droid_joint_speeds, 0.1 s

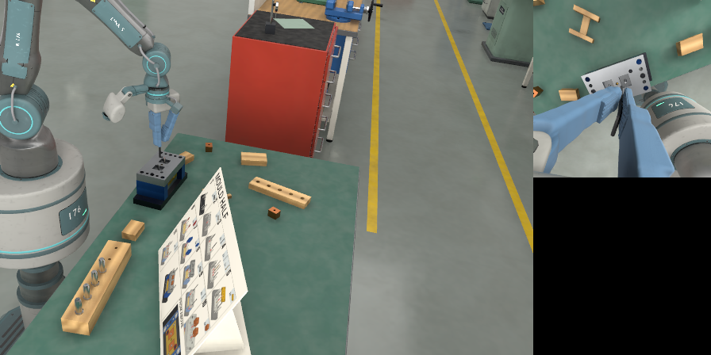R joints -22 4 131 0 43 -120, 368 140 183, 1 1 -100, -61 -79 -2, 4. Torso joints 195. Base. Camera 906 -1093 924, -14 83 -53, 97 23 11

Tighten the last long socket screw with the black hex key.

[0.29, -0.07, 0.04, 0.04, 0.07, -1.64, 1.00, 0.000, 0.000, 0.000, 0.00]
